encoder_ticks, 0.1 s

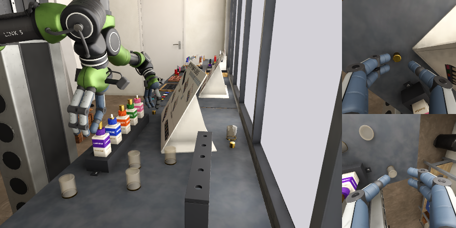R joints -9 -37 133 23 -98 104, 200 -198 182, -12 -30 -95, 1 -95 30, 33, tips 0 -26 145, 12 25 147, -12 25 146. L joints 83 -12 91 37 -104 58, 182 451 47, 6 -5 -100, 76 -64 8, 34, tips 0 26 145, 12 -25 146, -12 -25 146. Torso joints 777. Base. Camera 484 -653 377, -18 93 -32, 98 18 -2
1949,1627,3561,2312,937,3237,33,0,-26,145,12,25,147,-12,25,146,2992,1912,3087,2471,863,2710,34,0,26,145,12,-25,146,-12,-25,146,777,0,0,2048

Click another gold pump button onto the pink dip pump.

1949,1627,3561,2312,937,3237,34,0,-26,145,12,25,147,-12,25,146,2989,1913,3072,2466,882,2700,34,0,27,145,12,-25,147,-12,-25,146,777,0,0,2048
